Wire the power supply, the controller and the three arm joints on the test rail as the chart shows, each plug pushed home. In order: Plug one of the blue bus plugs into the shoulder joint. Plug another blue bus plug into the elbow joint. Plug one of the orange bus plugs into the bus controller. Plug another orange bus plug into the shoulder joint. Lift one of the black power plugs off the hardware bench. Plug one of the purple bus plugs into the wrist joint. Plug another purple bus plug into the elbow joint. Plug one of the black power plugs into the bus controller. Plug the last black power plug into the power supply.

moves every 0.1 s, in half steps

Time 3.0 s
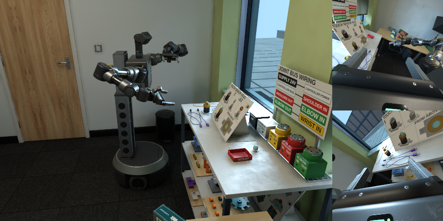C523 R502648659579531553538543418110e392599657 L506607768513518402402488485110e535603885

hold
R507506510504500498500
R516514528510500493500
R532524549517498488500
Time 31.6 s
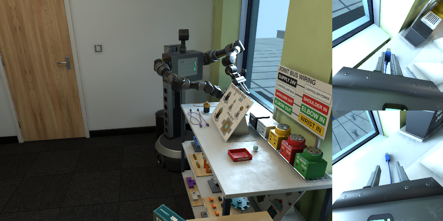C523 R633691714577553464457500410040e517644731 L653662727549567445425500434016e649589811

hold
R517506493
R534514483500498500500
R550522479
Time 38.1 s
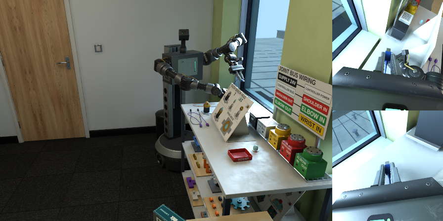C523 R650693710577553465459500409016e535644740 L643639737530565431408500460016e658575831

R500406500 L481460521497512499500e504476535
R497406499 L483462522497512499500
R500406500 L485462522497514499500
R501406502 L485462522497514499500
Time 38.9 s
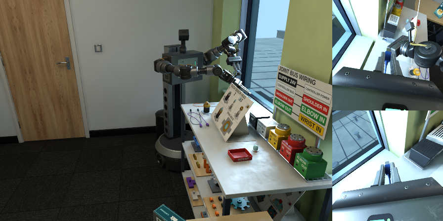C523 R650655709577553465459500409016e534621738 L637624746518562424403500477016e662569846

R493406503 L499466522496514502500
R479410502 L501468523496512500500
R450424504501502502500 L503472523496512500500
R419436509502504504500 L503474518497510499500
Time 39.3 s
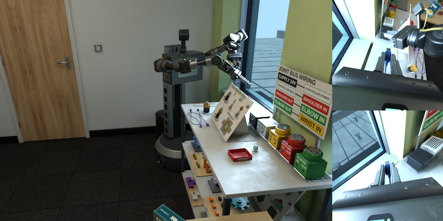C523 R645637710577554465458500409016e531610737 L638617751511560420401500486016e667570854

R402446509502504504500e422460466 L504480514497508499500
R397450509502504504500e418458470 L507486510497506499500
R398450506502504504500 L508490509497506499500
R398452506502504506500 L510490509498506501500
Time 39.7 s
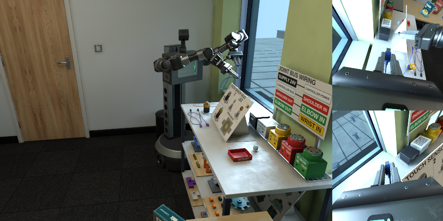C523 R625626712575555463455500411016e514602731 L639614753507558419400500491016e669571860

R398454505502504506500 L507494506498504501500
R395454503502504504500 L502498504
R394456502503506503500
R392458501e409456500
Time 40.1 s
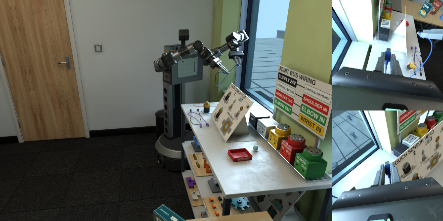C523 R604617713572557461452500412016e498596728 L640613754506558418400500493016e671572861

R394460502501506502500e400444510
R392462501501506502500e395448514 Le496494502
R389468500502506504500e395456519
R388474498502506504500e396466522
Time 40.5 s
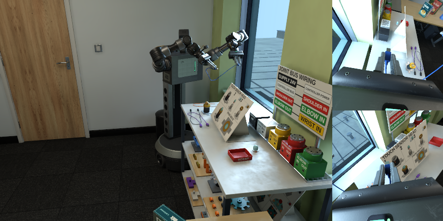C523 R585609713570557458449500414016e477586730 L640613754506557418400500493016e670571862

R394494497501510502500e405488517
R406514494500512500500e413500515
R441530495500510500500e439502511
R473536498500506500500e469506504
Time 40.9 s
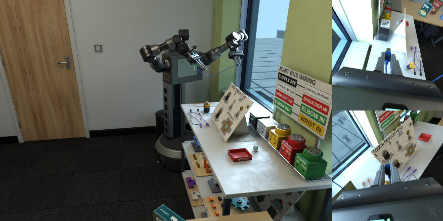C523 R564610712567558453443499418016e460584733 L639613754506558418400500493016e670571862

R496526500e491506499
R500512500500502500500
R500502500
hold
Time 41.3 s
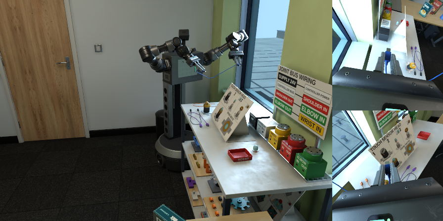C523 R563613712566558452441500419016e459585733 L640613754506558418400500493016e670571862

hold
hold
hold
B500500497
B500500492
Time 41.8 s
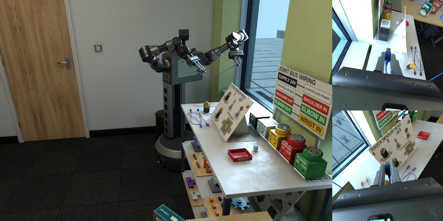C523 R563613711566558452441500419016e459585733 L640613754506558418400500493016e670571861

B500500486
B500500480
R497500499 L497498499 B500500474
B500500469
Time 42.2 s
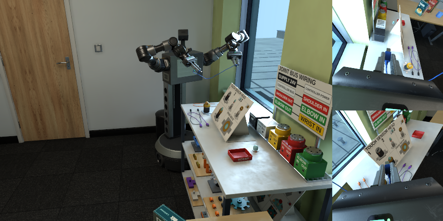C523 R554613710563557448437499423016e452585738 L633613748501558418400500499016e670571853

B500500464
L499500498 B500500459
R498500501 B500500453
B500500448
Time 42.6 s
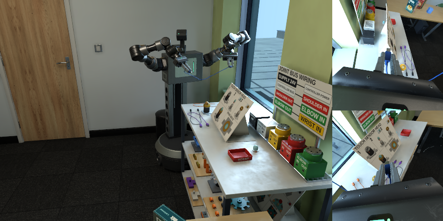C523 R535613708556558441428499431016e436585748 L618613735491558419401500511016e667571835

B500500445
B500500441
R498498501 L498500501 B500500436
B500500431
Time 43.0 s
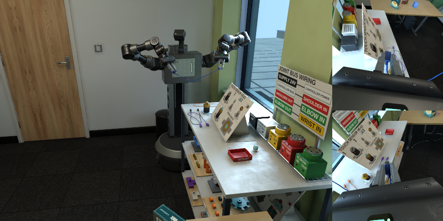C523 R507613709545558431416499445016e417585767 L593613721476558422404500529016e660571811

B500500429
B500500427
B500500423
L499498503 B500500421
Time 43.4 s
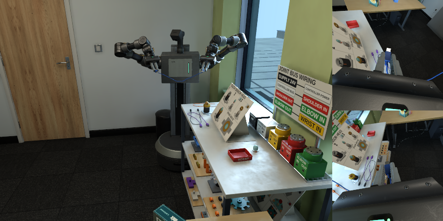C523 R472613718528557423406500465016e398585795 L559613711459558429413500550016e645571783

R499500503 B500500419
B500500418
B500500416
B500500416
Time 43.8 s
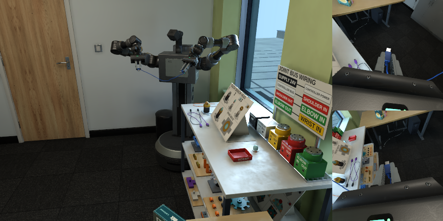C523 R442614734511557419401500487016e385585830 L525613708445558440426500567016e621571756

B500500415
B500500414
B500500415
B500500416
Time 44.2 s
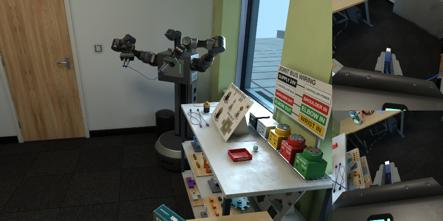C523 R408614765487557419401500516016e381585868 L480613715430558458449500586016e590571736

B500500417
B500500419
B500500421
B500500422
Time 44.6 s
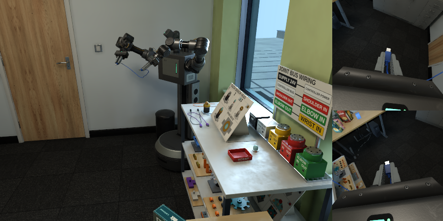C523 R388613798467557425408500540016e387585904 L445613732422558477472500596016e557571725

B500500426
B500500428
B500500433
B500500436
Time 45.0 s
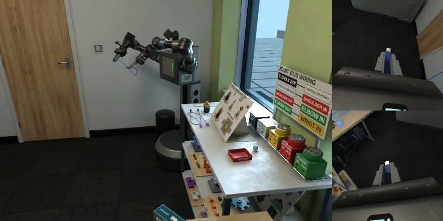C523 R378613826453557433418500557016e399585934 L422613751419558492491500600016e526571722

L502500499 B500500440
R501500497 B500500444
B500500449
L501500497 B500500454
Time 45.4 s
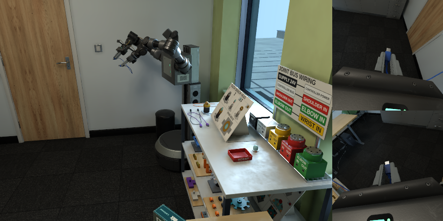C523 R374614857441557443431500572016e414585955 L401613774419558509511500599016e502571725

B500500460
B500500464
B500500470
L502498499 B500500475
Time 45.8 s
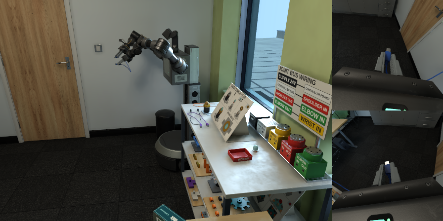C523 R374614874435557450439500579016e425585968 L392613789420558518522500598016e486571729

B500500481
R501498497 B500500486
R500498496 L501500497 B500500492
B502500497
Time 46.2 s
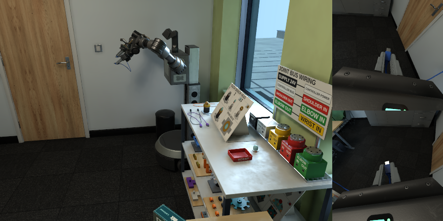C523 R374613881433557453443500582016e429585972 L389613795421558521526500597016e481571731

B512500500
B528500501
B540500501
B543500501
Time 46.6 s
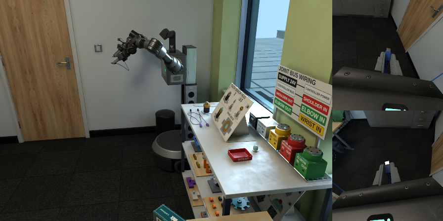C523 R368612880432557453443499582016e419585970 L383612794421557521526500597016e470571729

B538500501
B524500501
B509500502
B503500506
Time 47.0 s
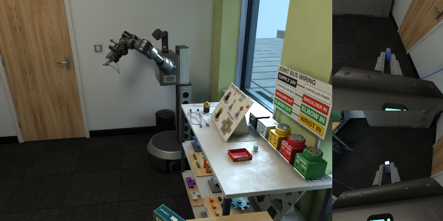C523 R352614876433558453442500582016e407585968 L367614790421558521526500597016e460571727

B505500512
B511500520
L489508494 B516500528
R491506495 L493506494 B519501535
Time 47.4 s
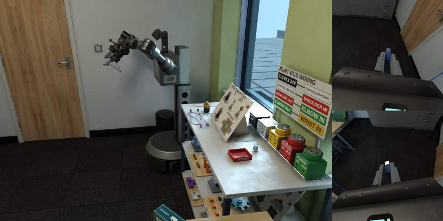C523 R348613867436557449438500578016e397585961 L368613782420558516520500598016e463571723

B522501541
B525501545
R502498499 B529501551
L497504497 B532502557
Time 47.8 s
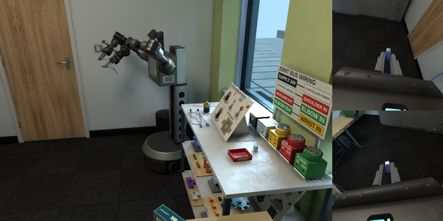C523 R339613842443557441428499569016e374585942 L370613761418557505506500600016e472572716

B535502563
R500500496 B538502567
B539503569
B541503575
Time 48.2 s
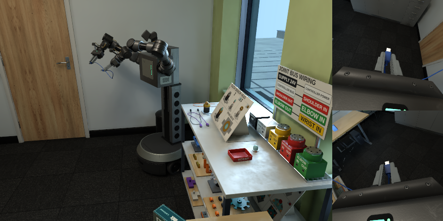C523 R330613809455557432417500555016e344585908 L376613734419558491489500599016e487572707

B543503576
R501500497 L501500497 B544503578
R501500497500498500500 B545504581
B546504581
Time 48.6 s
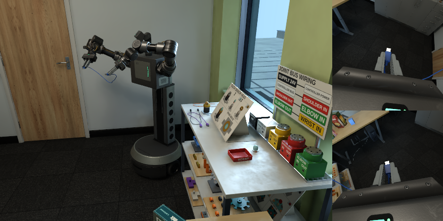C523 R330614756475558422405500530016e318585861 L394613696424558469462500593016e506572701

B547504582
B546504580
B546504581
B545504580
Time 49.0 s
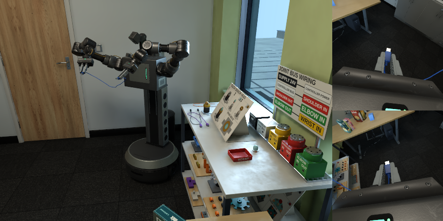C523 R342614708496557418400500505016e304585807 L419613667434558451440500580016e527572699

B544504578
B542504575
B540503571
B538503567
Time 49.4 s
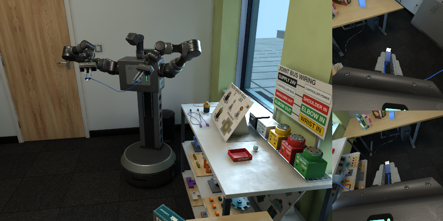C523 R365614667515558420402500481016e304585755 L449613646448558437423500564016e546572702

B536503564
B534503561
B531502554
B528502548
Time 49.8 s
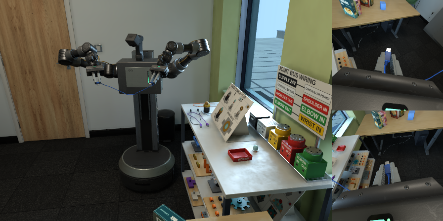C523 R389614640530558424407500463016e313585715 L476614634460558429412500548016e560572708

R498498505 L497498503 B525502543
B521502536
R497498503 B517501529
B513501523
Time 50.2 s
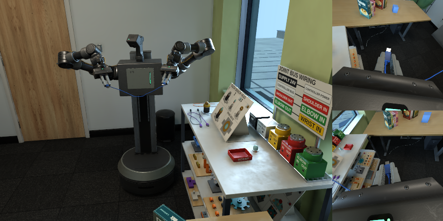C523 R407614625539558428412500452016e322585691 L494613630469558424407500538016e568572713

L496498502 B510501517
R497498503500502500500 B506501511
hold
hold
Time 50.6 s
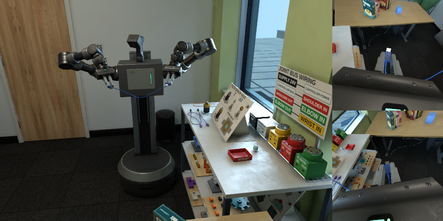C523 R411614621540558429413500450016e325585684 L498614628472558423406500535016e570572714

hold
hold
hold
hold
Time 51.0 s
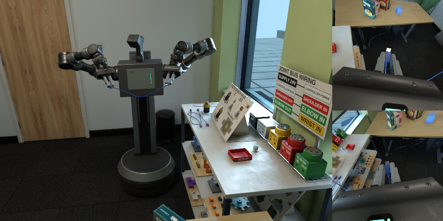C523 R411613621541558429413500450016e325585684 L498613629472558423406500534016e570572714

hold
hold
B500500500
hold
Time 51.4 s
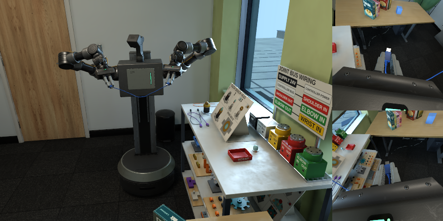C523 R411613621541558429413500450016e326585684 L498613629472558423406500534016e570572714

hold
hold
B503500500
B508500500
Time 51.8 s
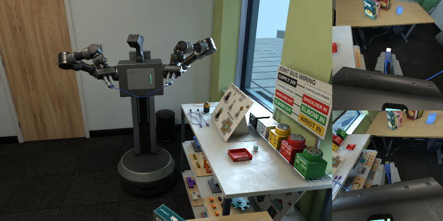C523 R412613621541557429414500450016e326585683 L499613629472557423406500534016e570572714

B513500499
B518500497
B523500496
B527500495
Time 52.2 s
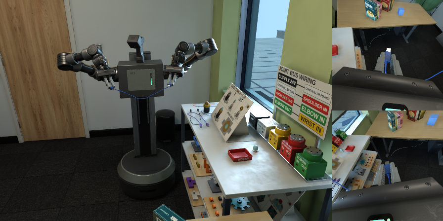C523 R414613612542558430414500449016e327585674 L501613620473558423406500533016e572572708

B532499495
B537499495
B542499496
B545499497
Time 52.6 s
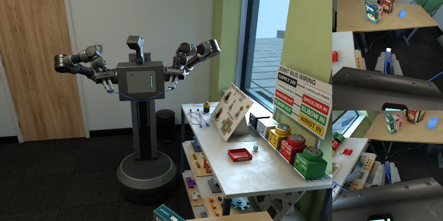C523 R416613595541557429414500449016e329585659 L503613604473557423406500533016e573572692

B550499498
B553499499
B557499500
B560499501
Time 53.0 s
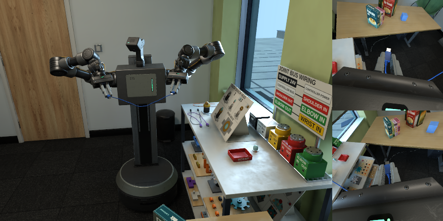C523 R418613571541558429414500449016e331585636 L505613580473558423406500533016e576572669

B562499502
B565499503
B568499504
B570500505
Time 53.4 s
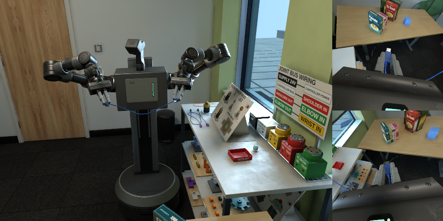C523 R422613542542558430414500449016e334585607 L509613551473558423406500533016e579572641

B571500505
B573500503
B573500503
B574500504
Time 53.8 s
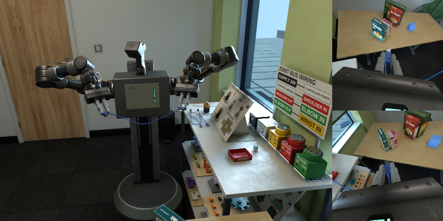C523 R426613514543558430415500448016e339585574 L513613524474558422405500532016e583572611

B573500503
B574500503
B574500503
B573500503
